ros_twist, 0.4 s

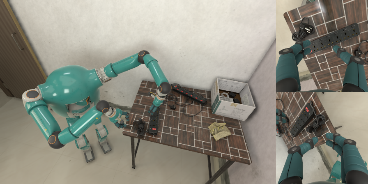R 434 218 157, 6 50 -87, 25 -85 -47, 20, tips 0 -19 145, 12 18 146, -12 18 146. L 441 440 160, -22 -10 -97, -41 91 0, 60, tips 0 39 145, 12 -38 147, -12 -38 146. Camera 977 -9 972, -63 37 -68, 51 86 0

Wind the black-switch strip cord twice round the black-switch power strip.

right_twist: {linear: {x: 0.008, y: 0.085, z: -0.054}, angular: {x: -0.28, y: 0.39, z: -0.38}}
right_gripper: {position: 0.020}
right_thumb: {thumb_x: 0.000, thumb_y: 0.000, thumb_z: 0.000}
right_index: {index_x: 0.000, index_y: 0.000, index_z: 0.000}
right_middle: {middle_x: 0.000, middle_y: 0.000, middle_z: 0.000}
left_twist: {linear: {x: 0.000, y: 0.000, z: 0.000}, angular: {x: 0.00, y: 0.00, z: 0.00}}
left_gripper: {position: 0.061}
left_thumb: {thumb_x: 0.000, thumb_y: 0.000, thumb_z: 0.000}
left_index: {index_x: 0.000, index_y: 0.000, index_z: 0.000}
left_middle: {middle_x: 0.000, middle_y: 0.000, middle_z: 0.000}
